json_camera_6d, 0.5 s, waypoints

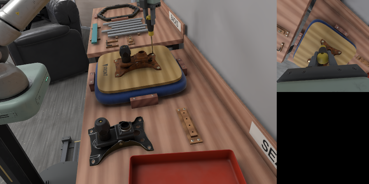R 57 -346 1093, 11 81 58, 72 34 -61, 31. Base. Camera 624, -11 -81 -58
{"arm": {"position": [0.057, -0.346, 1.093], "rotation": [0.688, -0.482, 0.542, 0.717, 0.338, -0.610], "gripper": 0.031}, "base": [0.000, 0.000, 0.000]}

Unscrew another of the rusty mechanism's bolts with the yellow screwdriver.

{"arm": {"position": [0.058, -0.339, 1.097], "rotation": [0.399, -0.572, 0.717, 0.910, 0.149, -0.387], "gripper": 0.021}, "base": [0.000, 0.000, 0.000]}
